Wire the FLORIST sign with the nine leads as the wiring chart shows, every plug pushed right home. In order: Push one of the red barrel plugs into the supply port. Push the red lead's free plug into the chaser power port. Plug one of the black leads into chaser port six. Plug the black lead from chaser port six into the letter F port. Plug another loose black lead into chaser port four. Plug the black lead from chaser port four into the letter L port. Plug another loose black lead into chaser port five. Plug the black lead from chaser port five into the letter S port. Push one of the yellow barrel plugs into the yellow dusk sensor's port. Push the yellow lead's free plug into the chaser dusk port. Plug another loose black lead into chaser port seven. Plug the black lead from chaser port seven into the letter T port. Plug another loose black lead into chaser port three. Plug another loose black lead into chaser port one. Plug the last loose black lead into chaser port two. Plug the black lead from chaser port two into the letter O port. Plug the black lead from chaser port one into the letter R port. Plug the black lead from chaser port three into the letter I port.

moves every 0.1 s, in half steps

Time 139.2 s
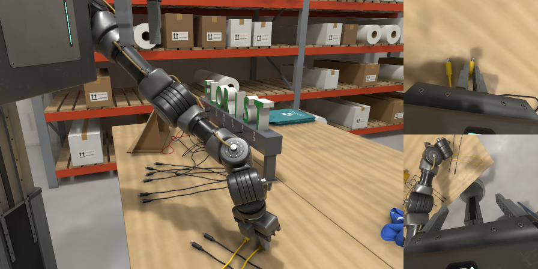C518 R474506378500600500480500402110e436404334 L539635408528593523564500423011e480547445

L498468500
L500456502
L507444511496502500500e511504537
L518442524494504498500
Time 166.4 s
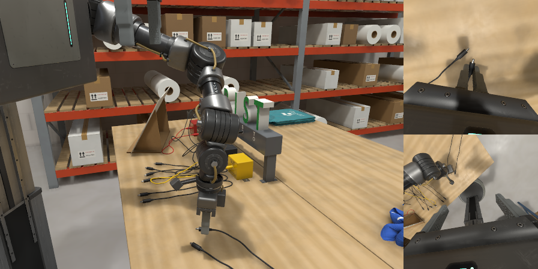C518 R475506378500600500480500402110e436404334 L500625414493600501506500600011e502522462

L488438553504458496500e522460568
L482448575504444496500
L476460594504428494500
L475468606505418492500
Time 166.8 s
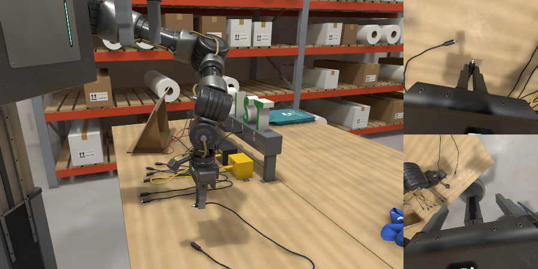C518 R474506378500600500480500402110e436404334 L497615429496600501466498594011e505516478

L472474614503412492500
L473474612503410492500
L473474610501412492500
L473474610501412490500e471484608
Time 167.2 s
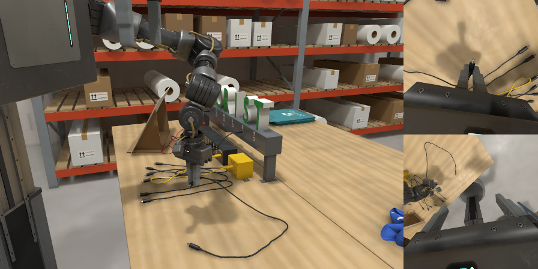C518 R475506378500600500480500402110e436404334 L492610451502600501418501558011e501515502

L473474612499412490500e465478609
L477474612497412490500
L482476617495412490500
L488478619493412487500
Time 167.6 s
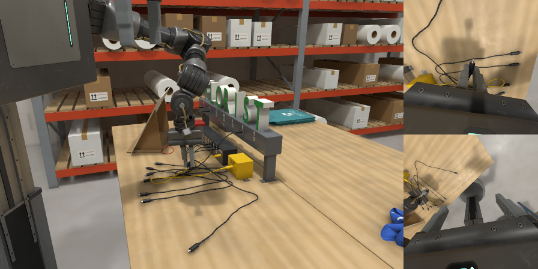C518 R475506378500600500480500402110e436404334 L488605474509600502400509501011e492511524

L496480626489410485500
L501482631485412483500
L505486631484414481500
L507490633484412481500
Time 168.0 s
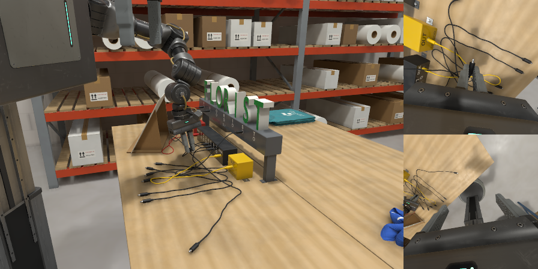C518 R475506378500600500480500402110e436404334 L488602500520598501420517443011e470505551

L511494631483412483500
L514502628483414485500
L516510626483416487500
L518516626483416487500
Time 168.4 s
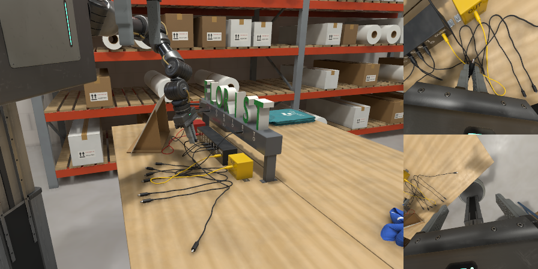C518 R474506378500600500480500402110e436404334 L490603525528596504467514407011e448497564

L518520624483418487500
L518522620483420487500
L523522606485432489500
L531520591487444491500
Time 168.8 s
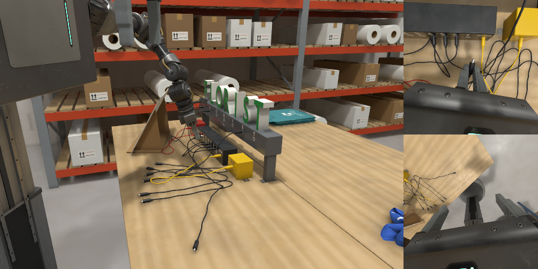C518 R474506378500600500480500402110e436404334 L495607548533594510518504402011e440493567

L539520567493462493500
L539518543496478496500
L532512525498490498500
L523506514
